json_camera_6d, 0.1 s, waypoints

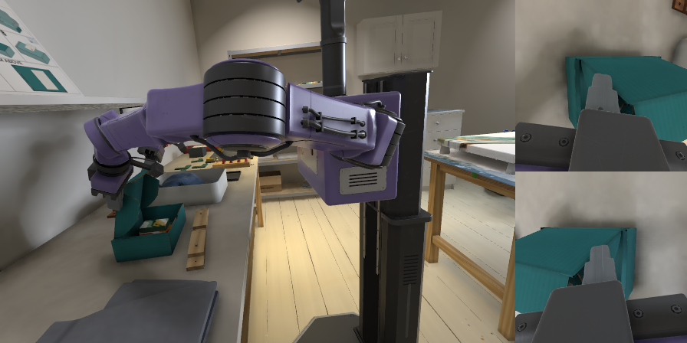R -364 24 852, -21 94 -25, -21 21 96, 0. L -344 78 638, -30 72 63, 5 -64 76, 0. Base. Camera 363, -9 -96 -25
{"right": {"position": [-0.364, 0.024, 0.852], "rotation": [-0.953, -0.258, -0.157, -0.213, 0.206, 0.955], "gripper": 0.000}, "left": {"position": [-0.344, 0.078, 0.638], "rotation": [-0.952, -0.261, -0.161, 0.048, -0.645, 0.763], "gripper": 0.000}, "base": [0.000, 0.000, 0.000]}

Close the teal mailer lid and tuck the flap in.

{"right": {"position": [-0.313, 0.055, 0.859], "rotation": [-0.956, -0.251, -0.153, -0.209, 0.215, 0.954], "gripper": 0.000}, "left": {"position": [-0.292, 0.107, 0.655], "rotation": [-0.954, -0.255, -0.155, 0.053, -0.657, 0.752], "gripper": 0.000}, "base": [0.000, 0.000, 0.000]}
